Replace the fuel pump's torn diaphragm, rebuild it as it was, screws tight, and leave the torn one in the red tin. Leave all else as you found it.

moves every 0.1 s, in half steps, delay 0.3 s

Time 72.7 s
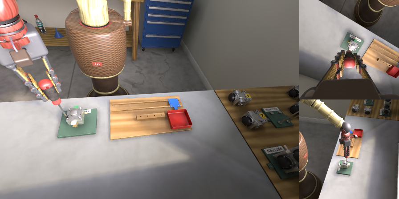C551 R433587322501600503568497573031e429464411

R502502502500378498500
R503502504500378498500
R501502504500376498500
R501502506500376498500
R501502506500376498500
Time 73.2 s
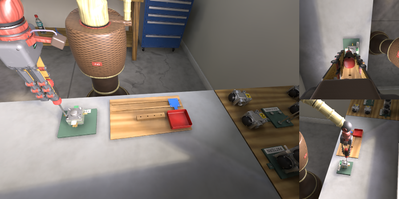C551 R434587322497600503468497595031e431464411

R501502506502378500500
R501502506502378500500
R501502506502376500500
R499502506502376500500
R497502507502376500500
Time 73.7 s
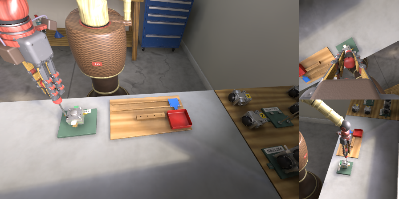C551 R434587322497600499401497517031e431463413

R497502507502378500500
R497502507500378500500
R495502507500376502500
R495502505500376502500
R495502505500378502500
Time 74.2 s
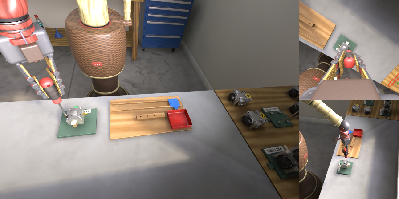C551 R435587323499600497438497421031e430462414

R494500503500386502500
R497496505500424500500
R499490504500476500500
R501486504500540500500
R502486502500590500500
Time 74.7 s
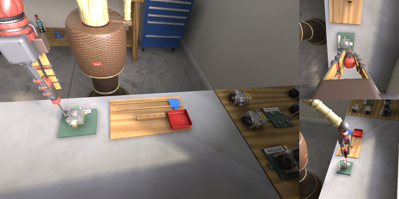C551 R434587323502600497529497404031e429462414

R502492502500616500500
R500494502500622500500
R499494504500622500500
R497494507500622500500
R496496511500622498500
